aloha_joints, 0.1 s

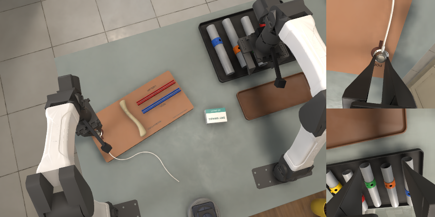R joints 2 26 73 82 92 -1, 398 -295 121, -2 -4 -100, -5 100 -4, 75. L joints 1 14 107 60 90 19, 340 280 44, -1 0 -100, -32 95 0, 19. Camera 163 95 933, 22 -6 -97, -24 -97 0
[0.016, 0.240, 1.869, 1.042, 1.569, 0.339, 0.25, 0.037, 0.451, 1.274, 1.435, 1.611, -0.016, 1.00]

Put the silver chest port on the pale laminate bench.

[0.010, 0.229, 1.860, 1.064, 1.569, 0.331, 0.20, 0.037, 0.451, 1.274, 1.435, 1.611, -0.016, 1.00]
